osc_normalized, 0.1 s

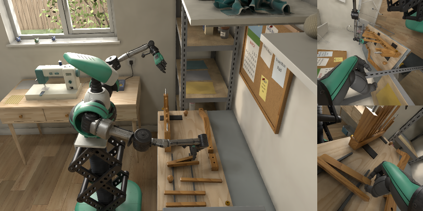R 596 -163 51, 0 0 -100, -22 97 0, 7, tips 15 30 124, 15 61 126, 7 44 70, -10 40 62, -21 39 57. L 437 531 311, 58 -1 -81, 4 100 1, 25, tips 15 -19 124, 15 -74 125, 6 -44 74, -10 -40 66, -21 -39 59. Base. Camera 428 -1417 1185, -2 85 -52, 100 0 -3

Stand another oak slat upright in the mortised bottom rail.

[-0.040, -0.009, 0.090, 0.003, -0.005, 0.000, 1.00, 0.000, 0.000, 0.000, 0.000, 0.000, 0.000, 0.000, 0.001, -0.008, 0.000, 0.000, 0.000, 0.000, 0.000, 0.000, 0.000, 0.000, 0.000, 0.000, 0.000, 0.000, 0.48, 0.000, 0.000, 0.000, 0.000, 0.000, 0.000, 0.000, 0.000, 0.000, 0.000, 0.000, 0.000, 0.000, 0.000, 0.000, 0.000, 0.000, 0.000]
